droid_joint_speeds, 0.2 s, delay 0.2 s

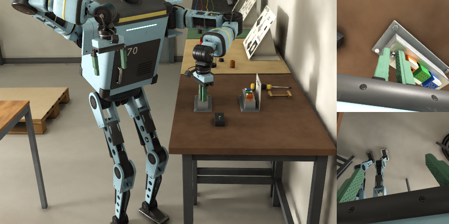R joints 2 127 29 121 123 -77 42, 380 -322 278, 0 0 -100, 0 -100 0, 110. L joints 110 29 -103 106 86 -78 -31, 445 104 57, 0 0 -100, -95 31 1, 13. Torso joints 457. Base. Camera 1716 -1111 758, -72 57 -40, 63 77 -3

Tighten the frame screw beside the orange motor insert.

[0.00, 0.00, 0.00, 0.00, 0.00, 0.00, 0.00, 0.00, -0.01, -0.02, 0.02, 0.00, -0.04, -0.04, 2.24, 0.88, 0.000, 0.000, 0.000, 0.00]
